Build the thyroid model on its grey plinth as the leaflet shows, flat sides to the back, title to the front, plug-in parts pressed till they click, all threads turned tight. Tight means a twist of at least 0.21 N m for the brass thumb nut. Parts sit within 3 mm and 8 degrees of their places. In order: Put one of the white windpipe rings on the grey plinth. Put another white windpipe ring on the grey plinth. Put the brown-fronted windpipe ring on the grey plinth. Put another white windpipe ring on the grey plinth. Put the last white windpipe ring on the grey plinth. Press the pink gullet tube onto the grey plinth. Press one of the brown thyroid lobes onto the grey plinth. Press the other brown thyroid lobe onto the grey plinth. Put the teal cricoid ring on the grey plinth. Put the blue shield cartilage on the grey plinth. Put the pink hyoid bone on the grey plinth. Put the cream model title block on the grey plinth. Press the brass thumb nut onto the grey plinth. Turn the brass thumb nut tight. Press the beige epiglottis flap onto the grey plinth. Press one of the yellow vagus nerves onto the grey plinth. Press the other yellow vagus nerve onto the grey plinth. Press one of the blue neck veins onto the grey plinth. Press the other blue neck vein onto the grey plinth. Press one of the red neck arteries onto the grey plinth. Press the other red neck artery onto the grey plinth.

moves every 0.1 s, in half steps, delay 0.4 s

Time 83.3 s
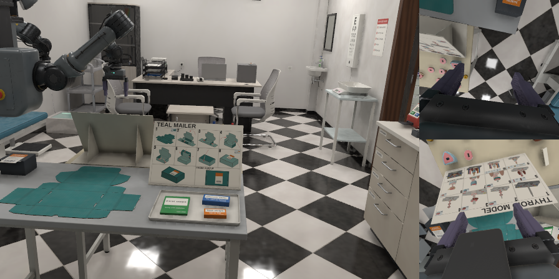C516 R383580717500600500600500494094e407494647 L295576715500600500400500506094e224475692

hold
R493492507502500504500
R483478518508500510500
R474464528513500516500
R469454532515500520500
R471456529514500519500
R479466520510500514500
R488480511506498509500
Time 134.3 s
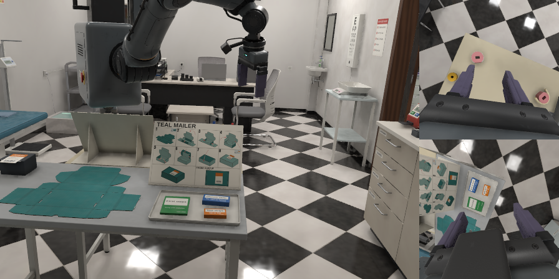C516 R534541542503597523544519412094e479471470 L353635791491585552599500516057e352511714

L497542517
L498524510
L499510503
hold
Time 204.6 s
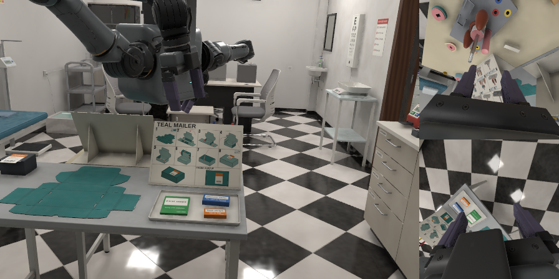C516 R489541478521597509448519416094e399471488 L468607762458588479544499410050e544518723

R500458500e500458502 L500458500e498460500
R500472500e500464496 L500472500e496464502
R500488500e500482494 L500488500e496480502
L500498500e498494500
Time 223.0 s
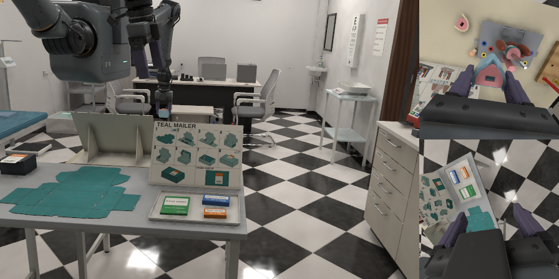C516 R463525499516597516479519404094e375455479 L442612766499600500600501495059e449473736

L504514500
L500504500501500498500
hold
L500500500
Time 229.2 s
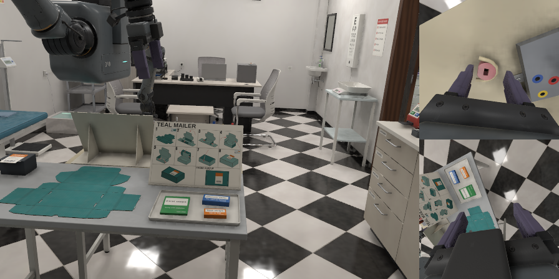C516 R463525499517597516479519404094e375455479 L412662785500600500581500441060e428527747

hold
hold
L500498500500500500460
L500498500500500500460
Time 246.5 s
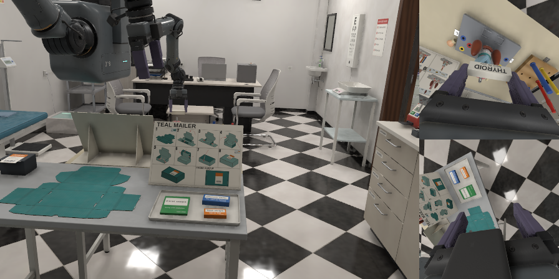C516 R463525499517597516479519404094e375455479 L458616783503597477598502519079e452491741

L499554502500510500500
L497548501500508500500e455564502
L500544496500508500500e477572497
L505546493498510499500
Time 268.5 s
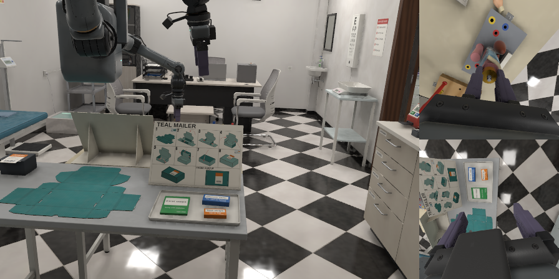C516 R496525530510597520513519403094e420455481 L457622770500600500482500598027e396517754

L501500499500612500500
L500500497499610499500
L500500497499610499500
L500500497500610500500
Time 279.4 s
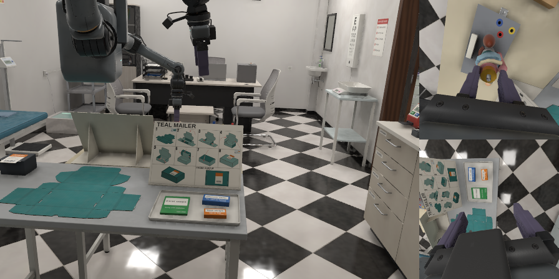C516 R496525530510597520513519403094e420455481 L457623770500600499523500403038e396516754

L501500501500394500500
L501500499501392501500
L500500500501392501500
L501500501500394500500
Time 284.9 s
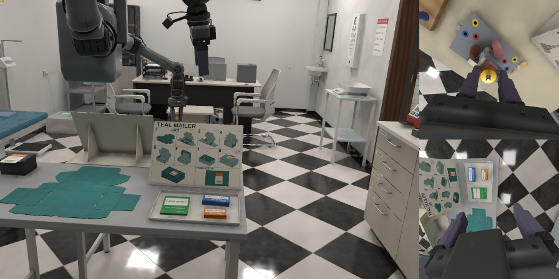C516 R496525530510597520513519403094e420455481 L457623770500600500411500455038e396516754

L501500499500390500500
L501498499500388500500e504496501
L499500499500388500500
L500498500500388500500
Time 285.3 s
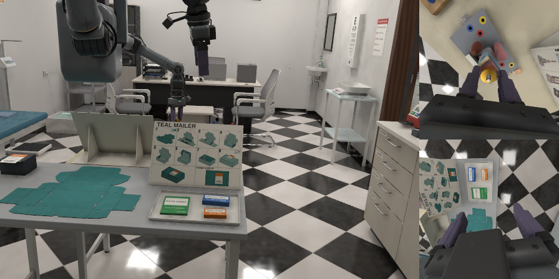C516 R496525530510597520513519403094e420455481 L457623770500600500424500435038e396517754

L500500500499388501500
L501500499501388501500
L501500499501388501500
L501500499500388500500
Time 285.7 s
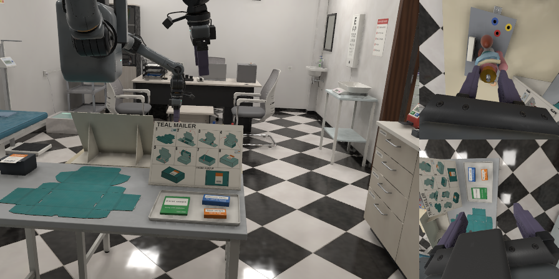C516 R496525530510597520513519403094e420455481 L457623770500600500508500400038e396516754

L500500500500388500500
L501500501500388500500
L501500501501388501500
L501500501501388501500
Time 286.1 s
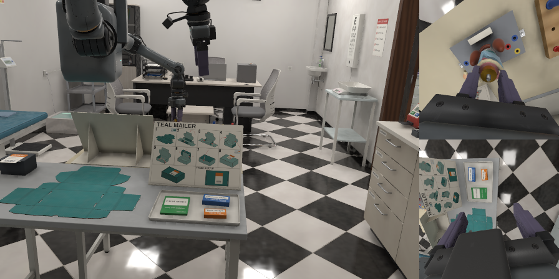C516 R496525530510597520513519403094e420455481 L457623770500600500581500442038e396517754

L501500501500388500500
L500500500500388500500
L500500500500386500500
L500500500500386500500
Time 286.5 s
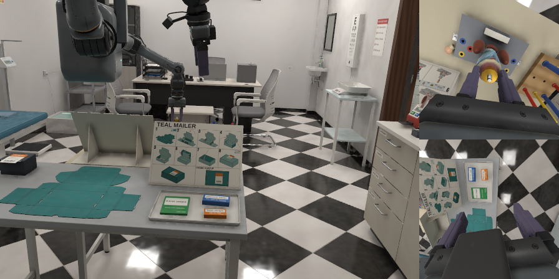C516 R496525530510597520513519403094e420455481 L457623770500600500597500524038e396517754

L499500501500388500500
L499500501500392500462
L501500501500412500500
L500500500500438500500
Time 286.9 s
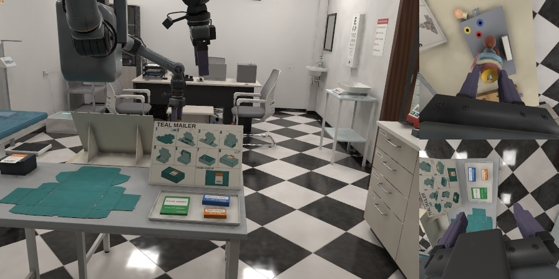C516 R496525530510597520513519403094e420455481 L457623770500600500545500590038e396518754

L500500500500468500500
hold
hold
hold
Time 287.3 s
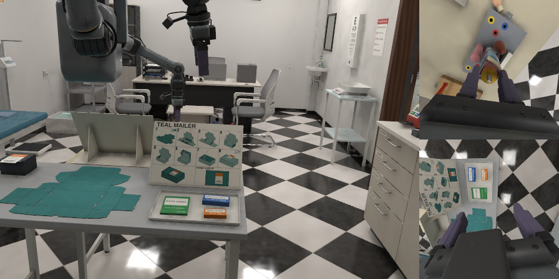C516 R496525530510597520513519403094e420455481 L457623770500600500468500595038e395518754

hold
hold
hold
L500500500500520500500
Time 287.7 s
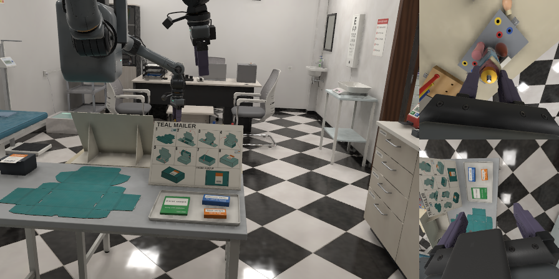C516 R496525530510597520513519403094e420455481 L457623770500600500455500589038e395518754

L501500499500544500500
L501500499500572500500
L501500499500598500500
L501500499500610500500
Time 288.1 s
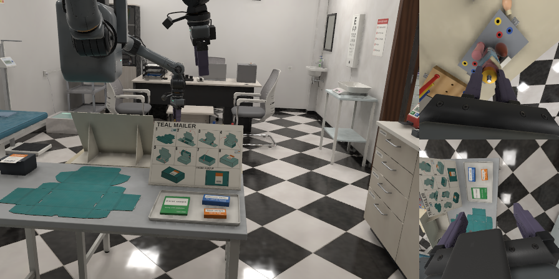C516 R496525530510597520513519403094e420455481 L457623770500600500455500589028e395518754

L500500497499612499500
L500500497499614499500
L500500497500614500500
L500500497500612500500
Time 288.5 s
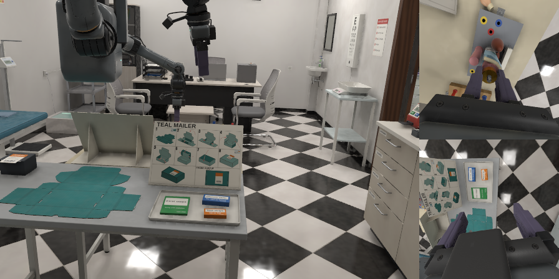C516 R496525530510597520513519403094e420455481 L457623770500600500507500600028e395518754

L500500497500612500500
L499500499500612500500
L499500499500612500500
L499500499500612500500
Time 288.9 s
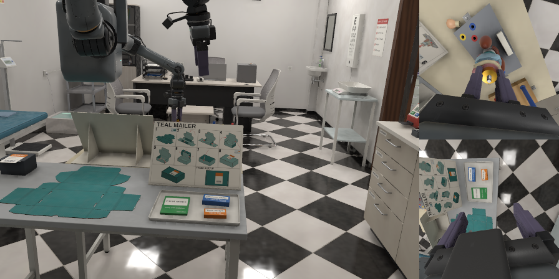C516 R496525530510597520513519403094e420455481 L457623770500600500581500559028e395518754

L499500499500612500500
L499500499500612500500
L499500499500612500500
L499500499500614500500
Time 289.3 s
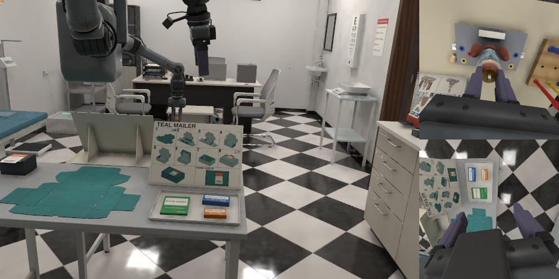C516 R496525530510597520513519403094e420455481 L457623770500600500597500477027e396517754

L499500499500612500500
L499500499500612500500
L499500499500614500500
L499500499500612500500
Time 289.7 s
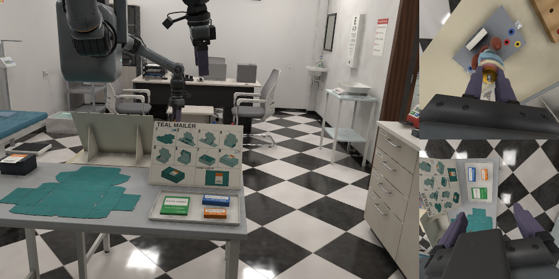C516 R496525530510597520513519403094e420455481 L457623770500600500555500417027e396517754

L500500497499608499511
L500500497500588500500
L500500497500562500500
L500500500500532500500
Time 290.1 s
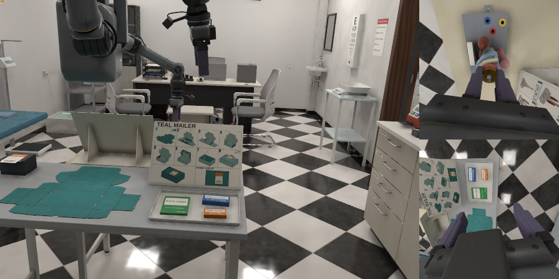C516 R496525530510597520513519403094e420455481 L457623770500600500462500408027e396517754

L499500504500510500500
L499500501
hold
hold
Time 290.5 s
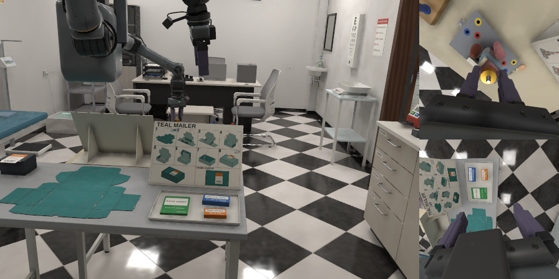C516 R496525530510597520513519403094e420455481 L457623770500600500413500451038e396517754

hold
L500500500500480500500
L500500500500456500500
L500500500500428500500
L499500499500404500500
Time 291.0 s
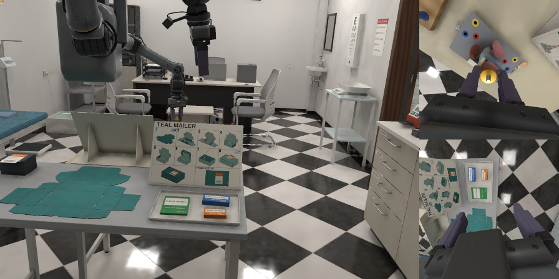C516 R496525530510597520513519403094e420455481 L457623770500600500411500455038e396517754

L500500497500396500500
L501500499500394500500
L501500499500392500500e504496501
L500498500500392500500
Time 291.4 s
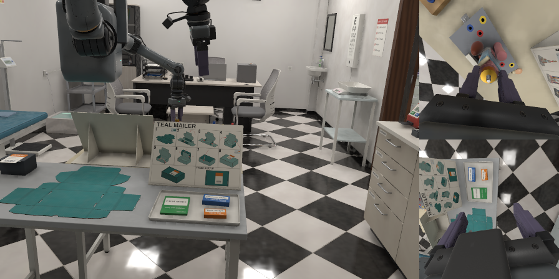C516 R496525530510597520513519403094e420455481 L457623770500600500424500435038e396517754

L501498501500392500500
L499502499499392501500
L503500497500392500500
L501500499501392501500
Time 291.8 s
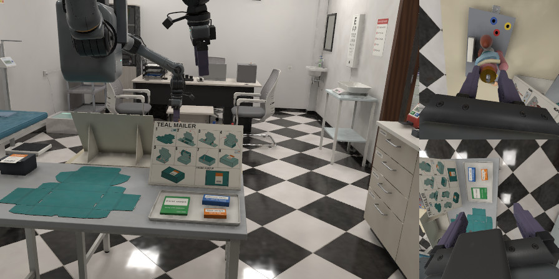C516 R496525530510597520513519403094e420455481 L457624770500600500504500400038e396517754

L500500500501394501500
L501500501500392500500
L500500500500392500500
L500500500500394500500
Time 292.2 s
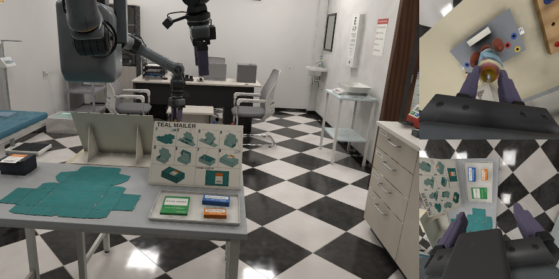C516 R496525530510597520513519403094e420455481 L457623770500600500577500436038e396517754

L501500501500392500500
L500500503500392500500
L500500500500392500500
L500500500500392503500
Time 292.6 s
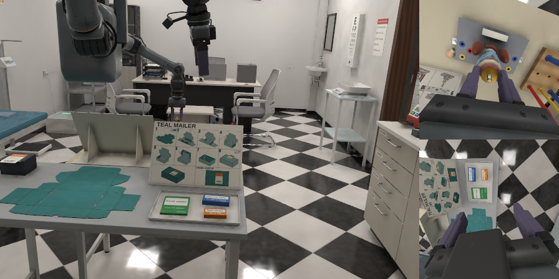C516 R496525530510597520513519403094e420455481 L457623770500600500599500513038e396517754

L501500501499392501500
L501500501500396500462
L499500501500416500500
L499500499500440500500
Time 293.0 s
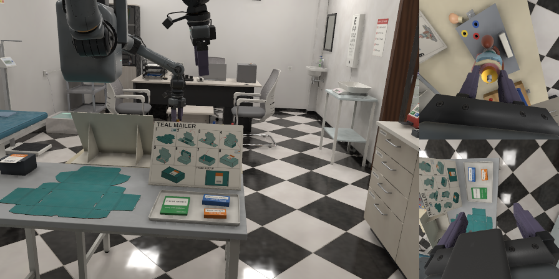C516 R496525530510597520513519403094e420455481 L457623770500600500557500582038e395517754

L500500500500468500500
L500500500500490500500
hold
hold
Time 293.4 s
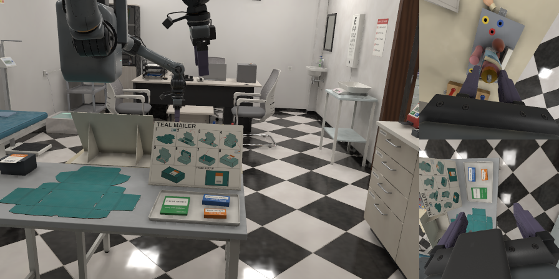C516 R496525530510597520513519403094e420455481 L457623770500600500485500599034e396518754

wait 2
L501500499500520500500
L501500499500544500500
L501500499500572500500
L501500499500598500500
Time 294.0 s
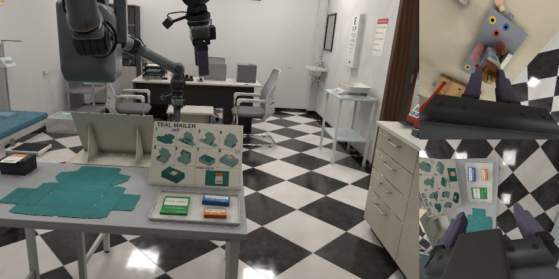C516 R496525530510597520513519403094e420455481 L457623770500600500471500596029e395518754

L500500497500610500500
L500500497500610500500
L500500497500610500500
L500500497499612499500
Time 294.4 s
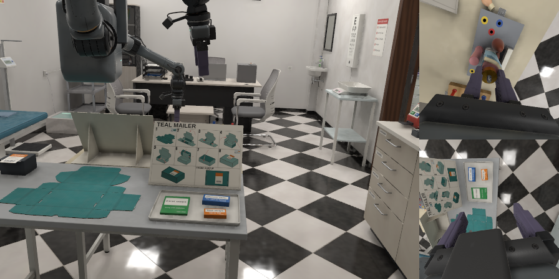C516 R496525530510597520513519403094e420455481 L457623770500600500503500600029e396518754

L500498497499612499500
L500498497500612500500
L499498496500612500500
L499498496499612499500
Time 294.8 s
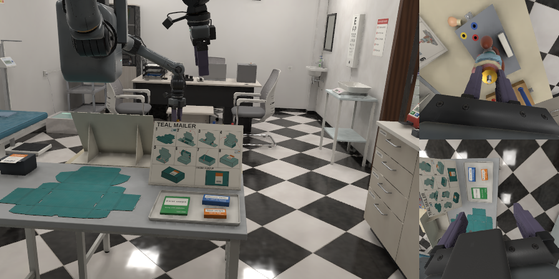C516 R496525530510597520513519403094e420455481 L457623770500600500577500564029e396518754

L499498496497612500500
L499498496499610501500
L497498497500610500500
L497498497499608501500
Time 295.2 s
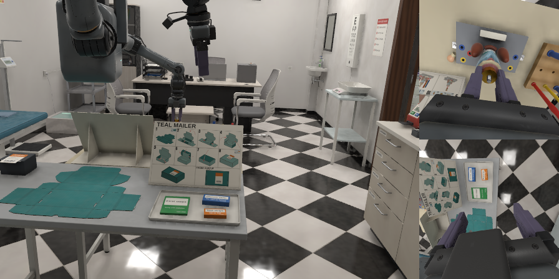C516 R496525530510597520513519403094e420455481 L457624770500600500599500483029e396518754

L497498497499588501500
L501498499499562499500
L503498497499536499500
L503500497
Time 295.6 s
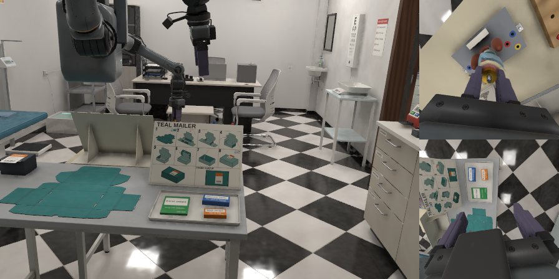C516 R496525530510597520513519403094e420455481 L457624770500600500552500415029e396517754

hold
hold
L503500497500518500500
L503500497500534500500
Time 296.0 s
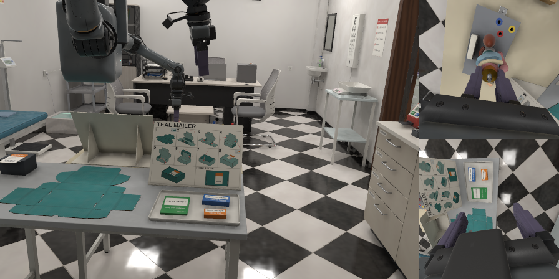C516 R495525530510597520513519403094e420455481 L456623770500600500507500400029e396517754

L501500499499538499500
L500500497499536499500
L500500497500522500500
hold
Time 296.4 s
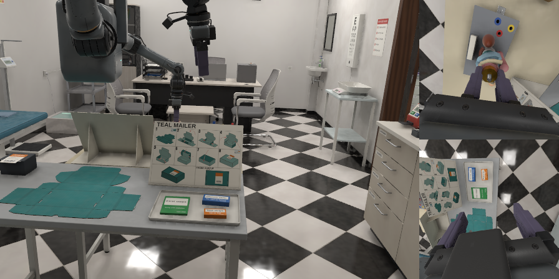C516 R495525530510597520513519403094e420455481 L457623770499600500501500400029e396517754

hold
L500500497499516501500
L500500497499532501500
L500500497499536499500
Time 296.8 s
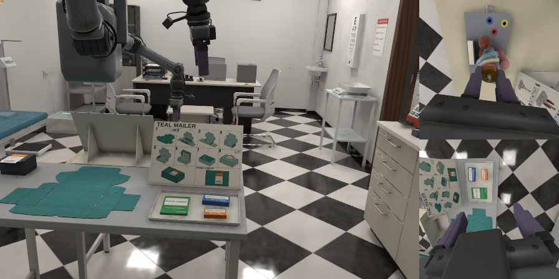C516 R496525530510597520513519403094e420455481 L457623770500600500478500403029e396517754

L499500499499532499500
L497500497499520501500
hold
hold
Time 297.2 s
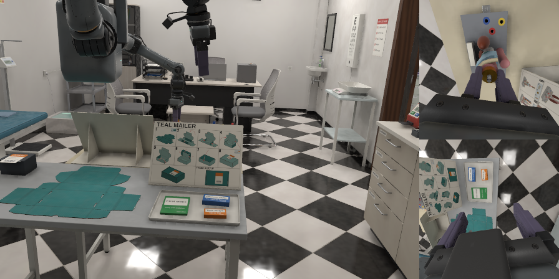C516 R496525530510597520513519403094e420455481 L457623770499600500465500406029e396517754

L500500497500516500500
L500500497500532500500
L499500499500540500500
L499500499499538501500
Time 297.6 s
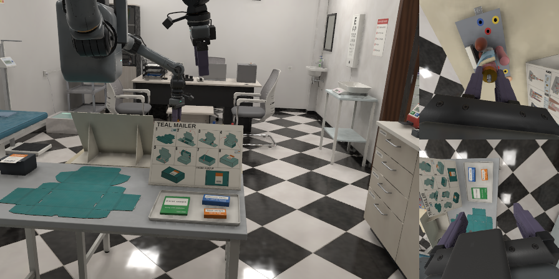C516 R496525530510597520513519403094e420455481 L457623770500600500452500412027e396517754

L499500499497524500500
hold
L499500499500504500500
hold
